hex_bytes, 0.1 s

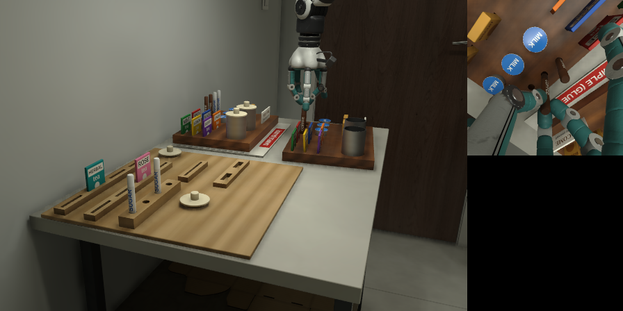R 208 258 1242, 0 100 -1, -90 0 43, 8, tips 0 -10 146, 89 -29 145, 7 10 146, -8 10 146, -94 -30 144. Base. Camera 1174, 0 33 95, 100 -1 0

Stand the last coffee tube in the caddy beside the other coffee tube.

8087F080F7C57FC800FFF800800800800800800800800800800800800800800800800800800
